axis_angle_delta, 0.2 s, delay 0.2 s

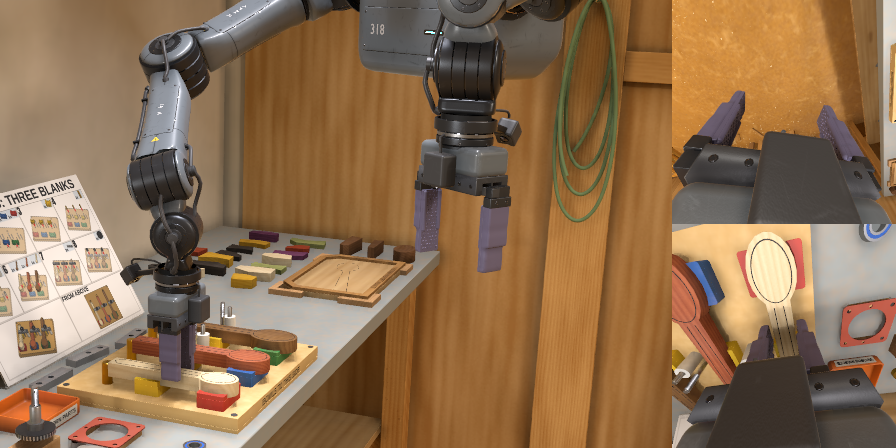R 441 -71 927, -1 1 -100, 82 58 0, 32. L 317 378 1194, 0 0 -100, 0 -100 0, 94. Base. Camera 1069 1159 1456, -58 -78 -22, -81 59 4

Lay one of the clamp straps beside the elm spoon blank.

right position: 0.3 -2.2 5.8; rotation: 0.01 -0.02 1.00 11.7; gripper: 3.8
left position: 0.0 0.0 0.0
base: 0.0 0.0 0.0
